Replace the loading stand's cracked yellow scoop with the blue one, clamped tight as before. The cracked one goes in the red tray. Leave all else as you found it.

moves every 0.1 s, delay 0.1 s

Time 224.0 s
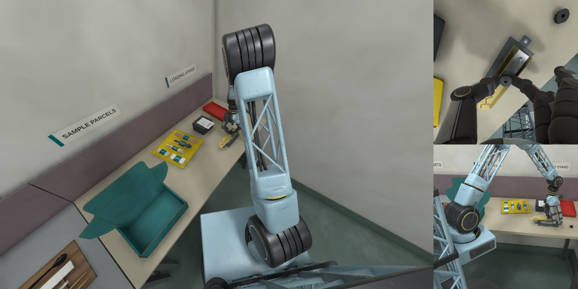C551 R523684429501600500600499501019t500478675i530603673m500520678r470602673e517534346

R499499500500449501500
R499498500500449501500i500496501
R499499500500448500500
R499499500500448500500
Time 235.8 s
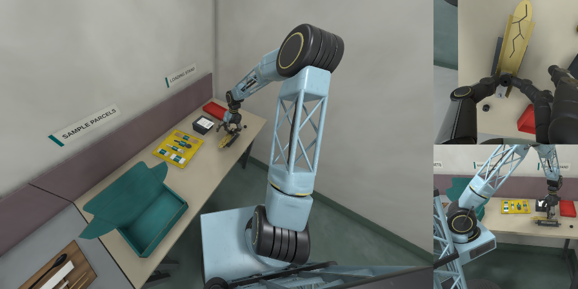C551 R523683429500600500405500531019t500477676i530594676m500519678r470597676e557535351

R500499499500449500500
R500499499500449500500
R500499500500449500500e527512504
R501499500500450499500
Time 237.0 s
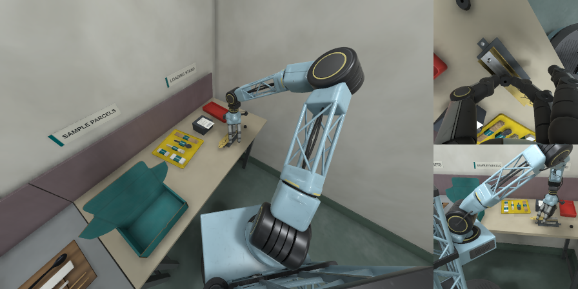C551 R523683429500600500528500404019t500477676i530594676m500519678r470597676e587551356

hold
hold
R499500500500500500500m500489496
Rt500505498m500493498r500499500
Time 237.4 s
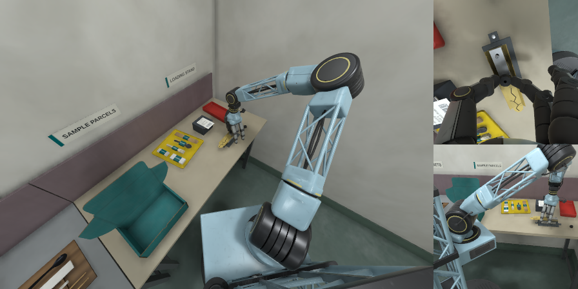C551 R523683429500600500554500416019t500477675i530594676m500519678r470597676e590554356

R500500500t500504499i500502499m500495499r500501499
Ri500505498r500503498
R500495500500503500500i500506497m500494498r500504498
R500489500500507500500i500505497r500504498
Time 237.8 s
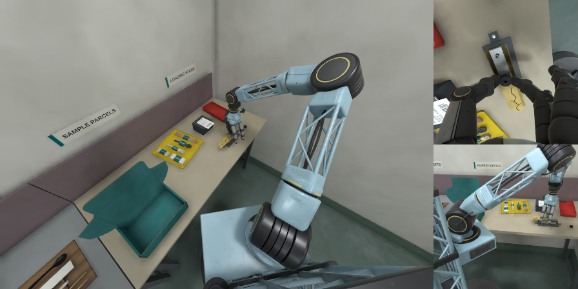C551 R523683429500600500554500416020t500477675i530596676m500520678r470597675e590554357

R500485499500522500500
R500485499500538500500i500502499m500493498r500502499
R499486500500548500500t500505498i500500501m500491497r500499500
R498487501500550500500t500506498i500497502m500490496r500497501e480480491
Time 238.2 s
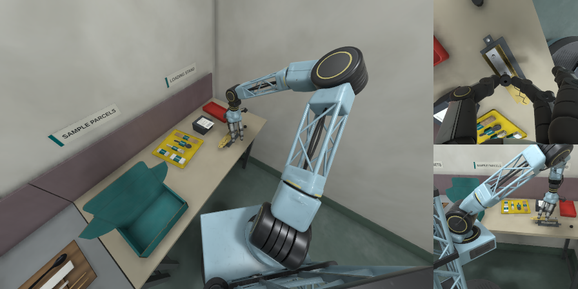C551 R523678429500600500527500404020t500477676i530601673m500520678r470601673e586548354

R496489501500549500500t500507498i500495502m500488496r500496502
R495491502500548500500t500508497i500496502m500487495r500496502
R491493503500548500500t500509497i500497501m500486495
R489496504500549500500i500498501
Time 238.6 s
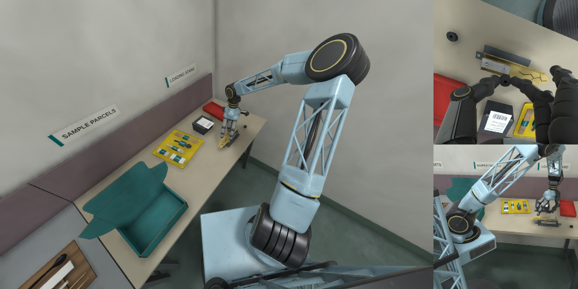C551 R521673430500600500457500410019t500477675i530597675m500519678r470597675e577540350

R489499505499549500500t500509497r500498501
R488501505500549500500
R489502504500549500500
R489502504500549500500
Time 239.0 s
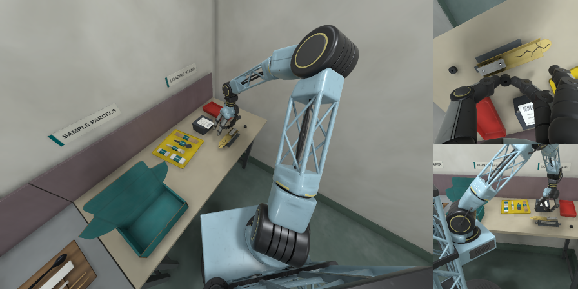C551 R517673432500600500409500459019t500477675i530595676m500519678r470595676e565536350

R489502504500549500500e476497502
R488502505500549500500
R488502504500549500500
R488502504500549500500
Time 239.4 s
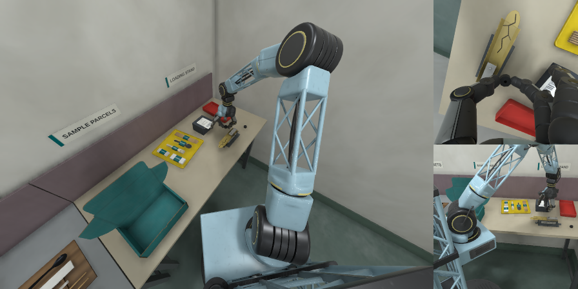C551 R512674433500600500404500528019t500477675i530595676m500519678r470595676e554535351

R488501504500548500500
R489501504500549500500
R489502504500549500500
R489503504500549500500
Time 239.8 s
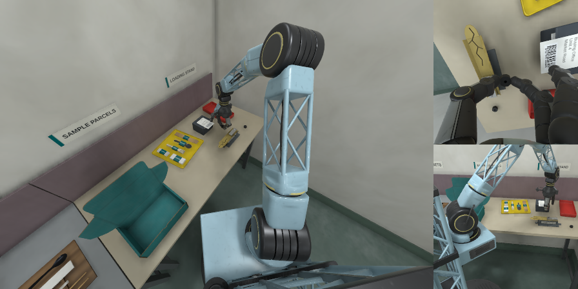C551 R507675435500600500445500584019t500477675i530595676m500519678r470595676e542534350

R489503504500549500500
R489504504500549500500
R489505504500547500500
R489507504500542500500
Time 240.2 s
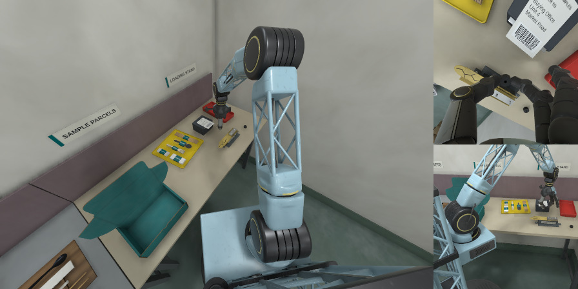C551 R503676437500600500513500599019t500477675i530595676m500519678r470595676e531535350

R489511504500534500500
R489524504501520500500
R489537504
R494541502
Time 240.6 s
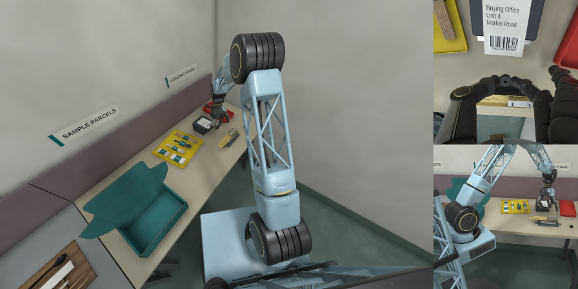C551 R498681439500600500558500582019t500477675i530595676m500519678r470595676e522538352

R498536501500500500500e499519517
R500526500
R500518500t500508498i500499500m500488496
R500508500t500505499m500492498
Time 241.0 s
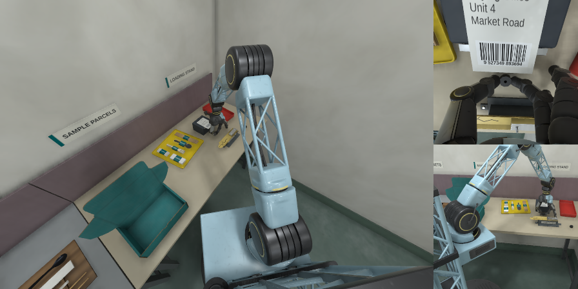C551 R496696439501600500558500581019t500477675i530595676m500519678r470595676e519546359

Rt500504499i500503499m500494498r500503499
Ri500505498m500493498r500504498
Ri500505498r500505498
Rt500504499i500501499m500494498r500502499
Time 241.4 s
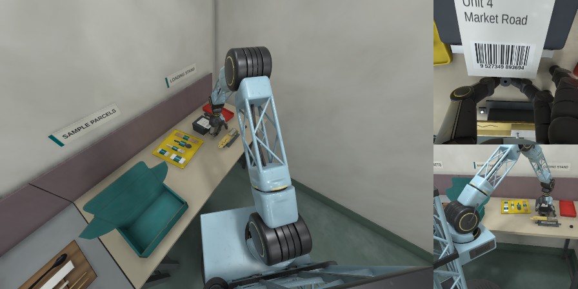C551 R496698439500600500558500581020t500477676i530597675m500520678r470597676e519547360

Rt500501500i500499501m500498500r500499501
Rt500499500i500497501m500501500r500497501
Ri500498501r500497501
Rt500499500m500501500
Rt500499500m500501500
R500498499t500496500m500504500
R500487499t500491500i500510495m500509500r500511494
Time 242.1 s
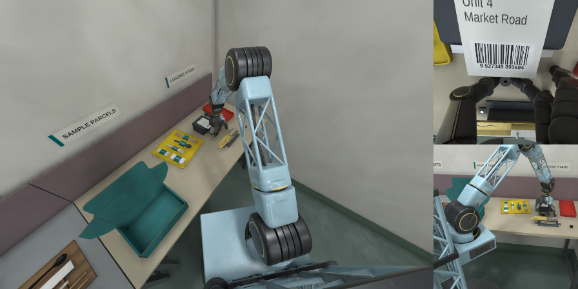C551 R497698439500600500558500581023t500475676i530596675m500522678r470596676e519547360

R500473500t500489500i500519489m500511500r500517491
R501459500t500488500i500520488m500512500r500517490
R505455499t500488500i500516489m500511500r500516489
R514461497t500488500i500511491m500511500r500513490
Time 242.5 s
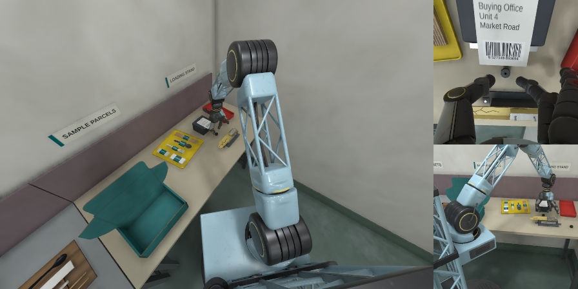C551 R497686439500600500558500581047t500464676i530615665m500534678r470612667e521542355

R524474496t500488500i500507494m500511500r500510492
R532487495t500488500m500511500
R535494495t500488500i500503498m500512500
R537498495t500487500m500512500r500501499
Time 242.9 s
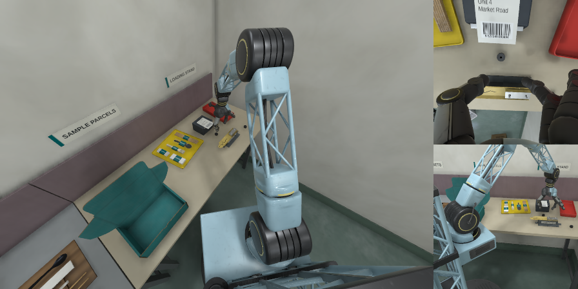C551 R507676437500600500558500581073t500451676i530623658m500547679r470624658e526534349

R537499495t500490500m500510500r500501499
R536503495
R533509494500500500500
R523520496
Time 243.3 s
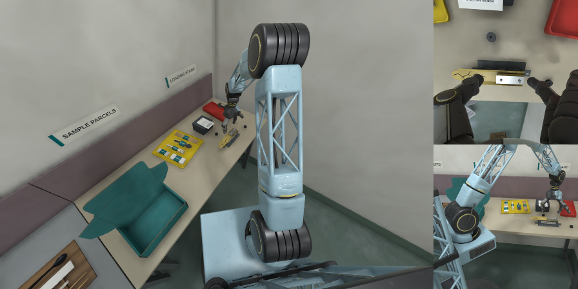C551 R522677435500600500558500581094t500440676i530625657m500558679r470625657e533532348

R512527498
R504525500
R501517501
R501509500
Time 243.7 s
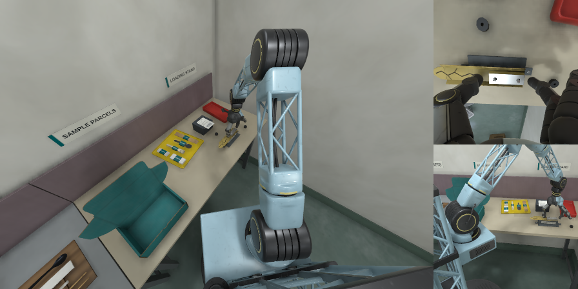C551 R527686434500600500558500581095t500439676i530625657m500558679r470625657e536535351

hold
hold
hold
hold
hold
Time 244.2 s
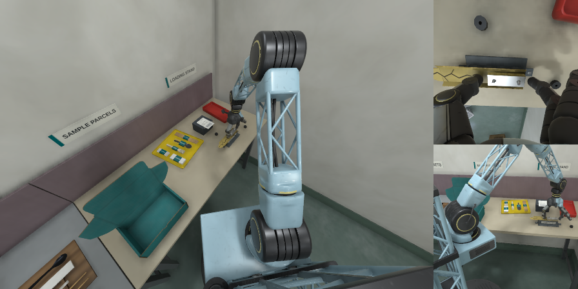C551 R527688435500600500558500581095t500439676i530625657m500558679r470625657e536536353

hold
Rt500503500m500499500
Rt500506500m500496500
hold
R500500500500499500500t500503500m500496500
Rt500502500m500496500
R500500500500500500500m500496500
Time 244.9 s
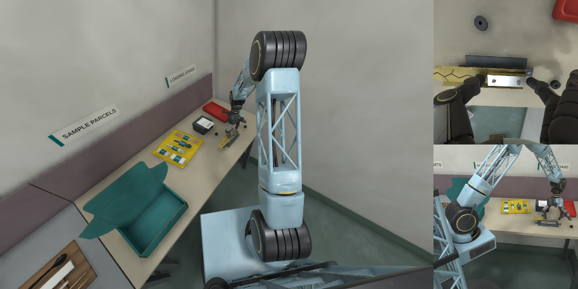C551 R527688435500600500558500582087t500444676i530625657m500555679r470625657e536536353

Rt500504500m500496500
Rt500504500m500496500
Rt500504500m500495500
Rt500505500
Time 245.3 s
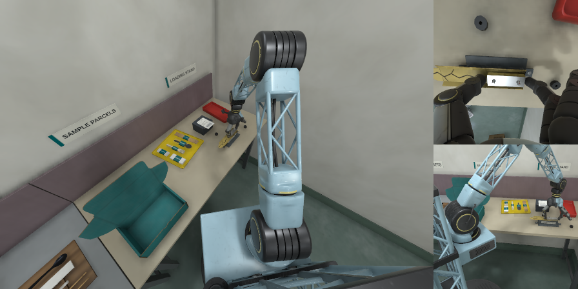C551 R527688435500600500558500582081t500447676i530625657m500551679r470625657e536536353

Rm500500499
Rt500502499m500496499
Rt500506499i500497503m500489498r500495504
Rt500510499i500493506m500481498r500493506
Rt500512499i500492507m500481497r500493506
Rt500513499i500492506m500480497r500492506
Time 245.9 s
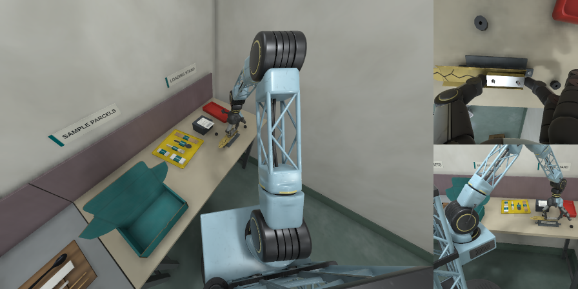C551 R527688435500600500558500582075t500449676i530622659m500548678r470621660e536537353

Ri500492506r500492506
R500498499i500492506r500492506
R500490499i500492505r500492505
R500480500i500492505r500492505
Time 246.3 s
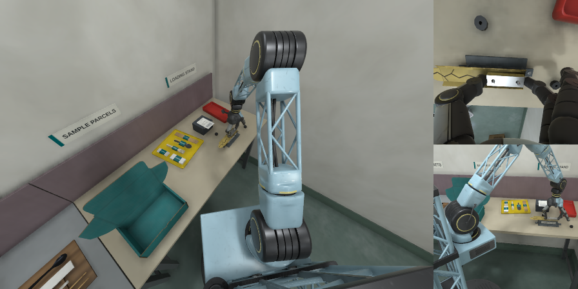C551 R527688434500600500558500582074t500450676i530613667m500547678r470612667e536536353

R501467500i500495503r500492505
R507461501i500494503r500492505
R528473505
R550493509
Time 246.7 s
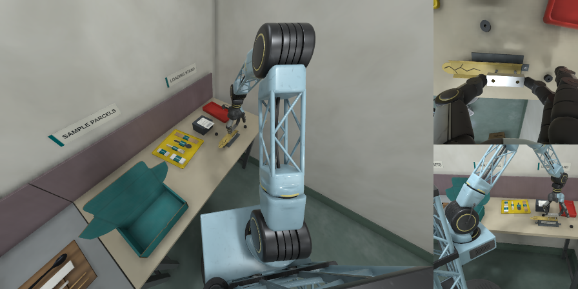C551 R528676435500600500558500582074t500450676i530605672m500547678r470603673e537531347

R561511511i500495502e532510511
R558519510
R541531507i500495502
R523541504
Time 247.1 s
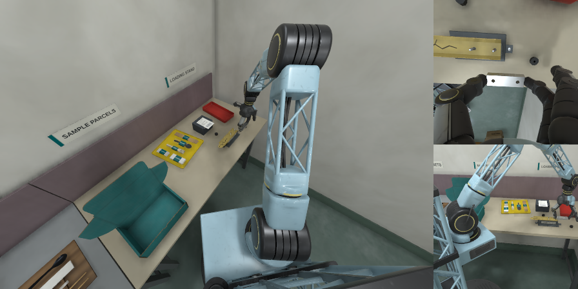C551 R549677439500600500558500582074t500450676i530598675m500547678r470599675e548533350

R508542502
R502535500
R500526500
R499518500
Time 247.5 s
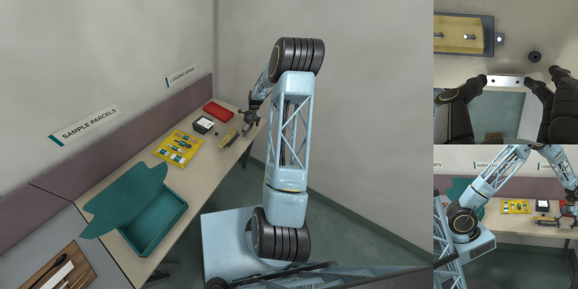C551 R556693440500600499558501582074t500450676i530595676m500547678r470599675e551542358

R500508500
R500502499
R500500499500501500500
hold
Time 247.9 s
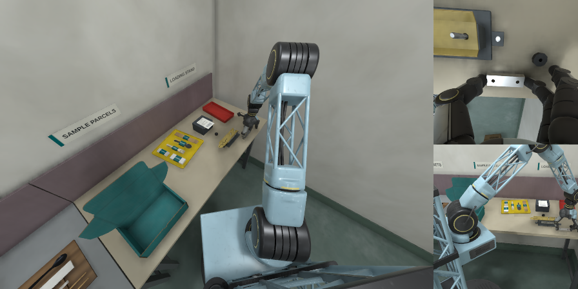C551 R555698440500600500558500582074t500450676i530595676m500547678r470599675e551544360

R500500500
Rt500510499m500485498
Rt500503500m500495500
R500500500500499500500t500499500m500501500
hold
R500500500500500500500t500499500m500501500
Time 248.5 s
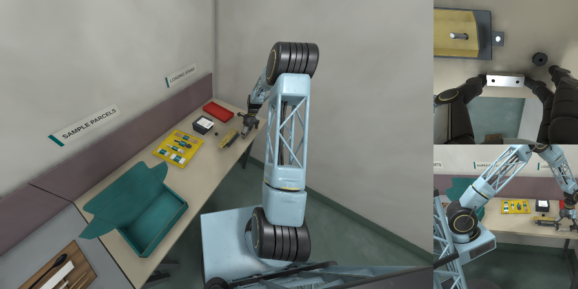C551 R555698440500600500558500582077t500448676i530595676m500549678r470599675e551544360

Rt500499500
R500498500t500497500m500503500
R500490500t500493500i500510495m500507500r500508495
R500479500t500490500i500519489m500510500r500514491
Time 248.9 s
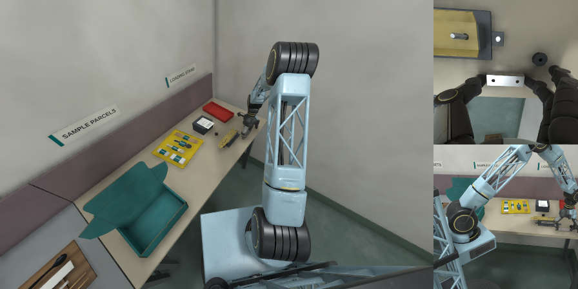C551 R555698440500600500558500581081t500446676i530595676m500551678r470599675e551544360

R500469500t500489500i500520488m500511500r500515490
R500464499t500493500i500518488r500516489
R500466500i500511492r500513490
R500471500i500508494r500509493
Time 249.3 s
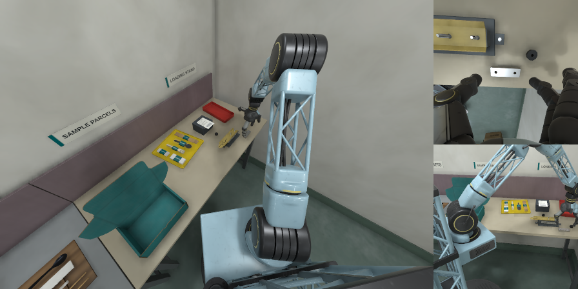C551 R555685440500600500558500581102t500436676i530618662m500562678r470618663e550538355

R500484500i500504496r500504496
R500494500i500503497r500504496
R500500500r500503497
Rr500504496
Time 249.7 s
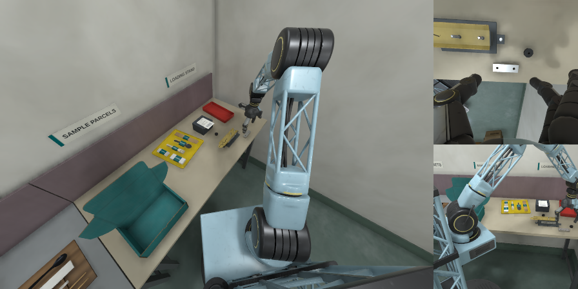C551 R555679440500600500558500581103t500436676i530624658m500562678r470621660e550535351

Rt500499500
Rt500495501i500496504m500504501r500499500
Rt500486502i500485512m500512502r500491507
Rt500477501i500473518m500517502r500480513
Rt500480500i500471517m500518500r500475513
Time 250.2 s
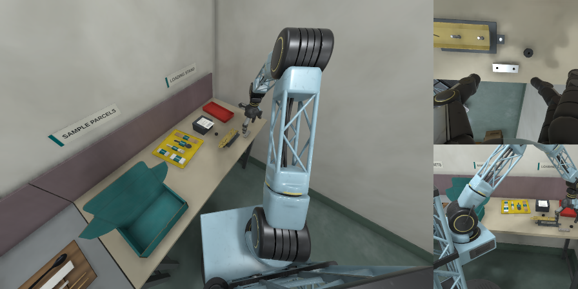C551 R555679440500600500558500581113t500431677i530620661m500567679r470616664e550535351

Rt500487499i500479510m500513499r500482508
Rt500492498m500511498r500490503
Rt500494499i500496502
Rt500496499
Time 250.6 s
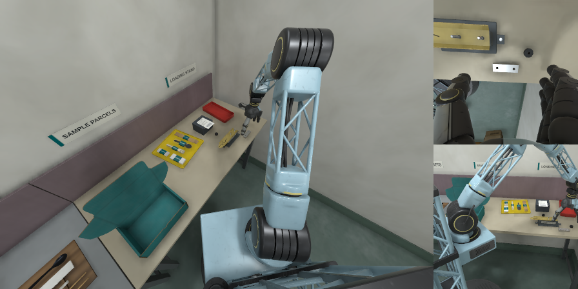C551 R555679440500600500558500581152t500411677i530591677m500587679r470591678e550535351

R499500500t500501499i500497500m500498500r500498500
R494499499500495500500t500506500i500493500m500494500r500494500
R488498498500490500500t500509500i500491500m500491500r500491500
R485498498500484500500t500510500i500490500m500490500r500490500
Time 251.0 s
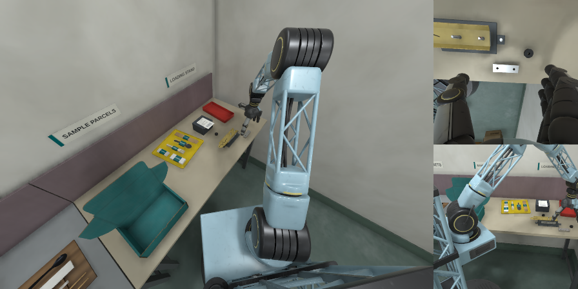C551 R554679440500600500556500583152t500411676i530587678m500587678r470588678e550535351

R485498498500480500500t500510500i500490500m500490500r500490500
R485498498501478500500t500508500i500489500m500489500r500490500
R485497498501477500500t500506500i500489500m500489500r500490500
R485497498501477500500t500506499i500489500m500489500r500489500
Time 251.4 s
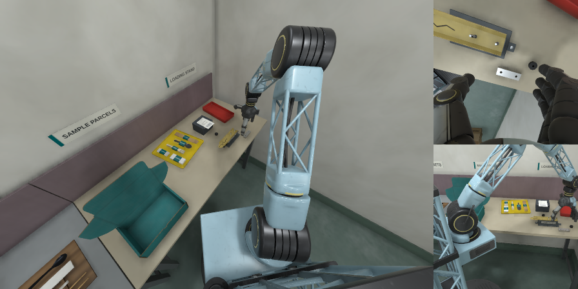C551 R548678439500600500533499595129t500422677i530574678m500574678r470575678e550534350

R485498499500477500500t500506499i500489500m500489500r500489500
R486498498500477500500t500507499i500489500m500489500r500489500e507499499
R485498498500477500500t500508500i500489500m500489500r500489500e508499499
R486498498501477500500t500509500i500489500m500489500r500488500
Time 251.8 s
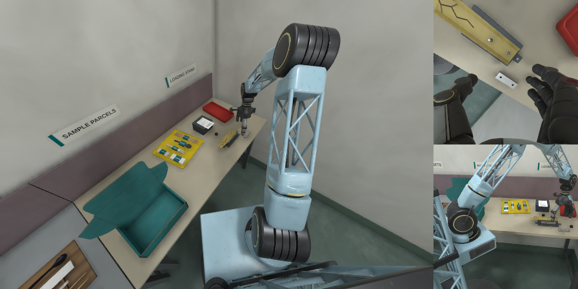C551 R542677438500600501500499600108t500429676i530561678m500561678r470562678e552533349

R485498498501477500500t500510500i500488500m500489500r500488500
R485498498500478500500t500510500i500488500m500488500r500488500
R485498498500478500500t500510500i500495500m500495500r500495500
R485500498500477500500t500510500i500496500m500495500r500495500
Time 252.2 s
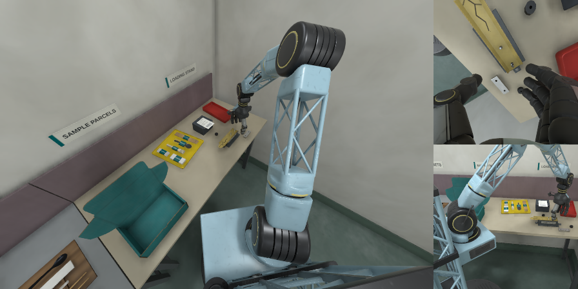C551 R536677437500600502467498594085t500439676i530547678m500548678r470548678e554533349

R486502498500477501500t500510500r500497500
R488505498500477501500t500510500
R489509499501478501500t500501500i500498500m500498500
R491512499501479500500t500504499i500496499m500496499r500496499
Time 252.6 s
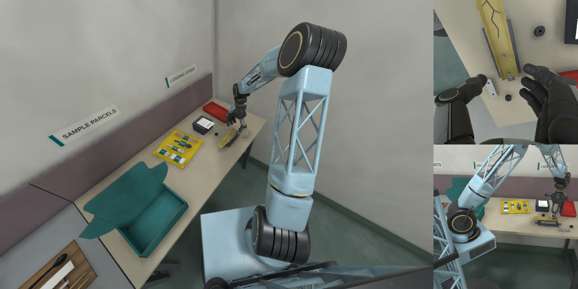C551 R530677437499600501438498578070t500450676i530544678m500543678r470543678e556534349

R495514499500481500500t500502500i500499500m500499500r500499500
R499517500500487500500t500501500
R500520500500494500500t500506500i500498500m500499500r500498500
R500520500t500503500i500501500m500501500r500501500
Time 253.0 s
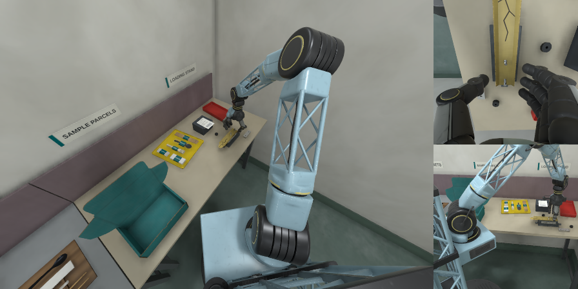C551 R528683436498600501420498560066t500452676i530542678m500541678r470542678e558537353

R499516500
R501509500
hold
R500500500
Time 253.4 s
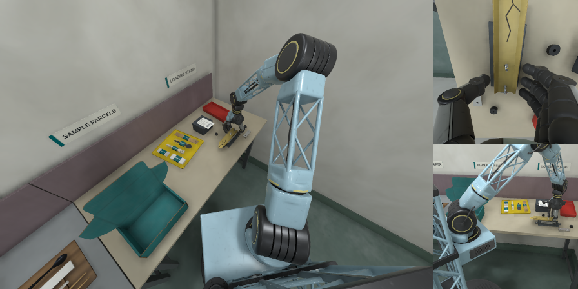C551 R528690436498600501419498558063t500455676i530542678m500542678r470542678e558541356

hold
hold
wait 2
Rt500504500i500497500m500496500r500497500
Rt500507500i500493500m500493500r500493500
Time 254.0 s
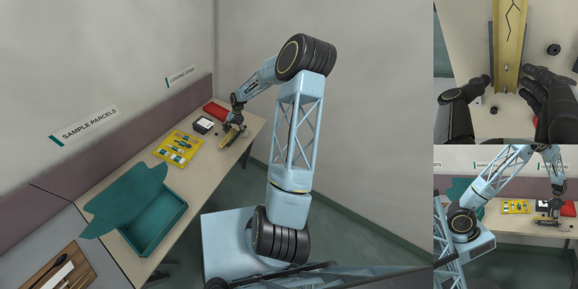C551 R528690436498600501419498558064t500455676i530542678m500542678r470542678e558541356

Rt500510500i500490500m500490500r500490500
Rt500512500i500488500m500489500r500488500
Rt500512500i500489500m500489500r500489500
Rt500503499i500500499m500499500r500500499
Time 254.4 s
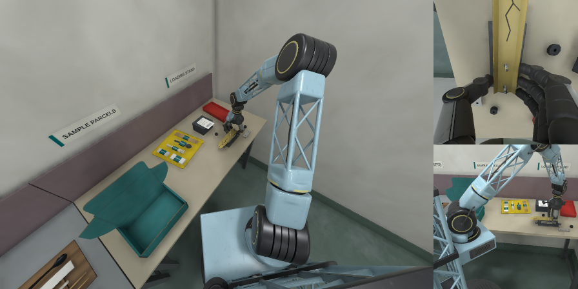C551 R528690436498600501419498558046t500463676i530533678m500533678r470533678e558541356

Rt500506498i500499499m500498499r500500499
Rt500510496i500497498m500497498r500498498
Rt500509497r500496499
Rt500510498i500494499m500493499r500494499
Rm500493499
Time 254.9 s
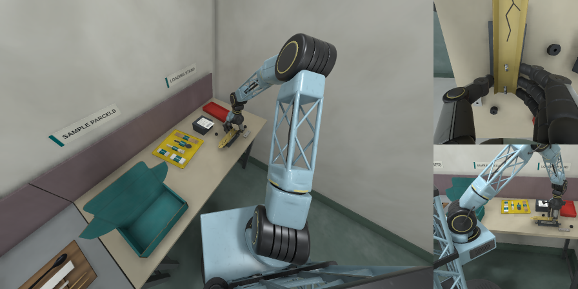C551 R528690436498600501419498558045t500465675i530534678m500533678r470534678e558541356

hold
hold
R500491500
R500480500
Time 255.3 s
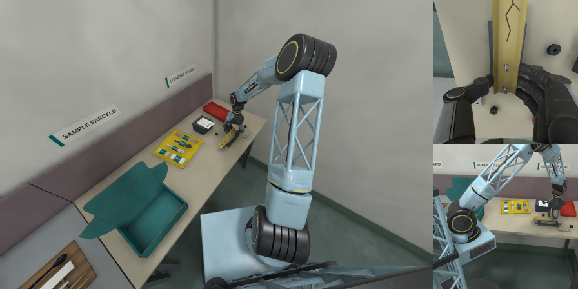C551 R528690436498600501419498558045t500464676i530533678m500533678r470533678e558541356

R502466500500501500500
R505460501500505500500
R516464508500519500500
R524476516500534501500
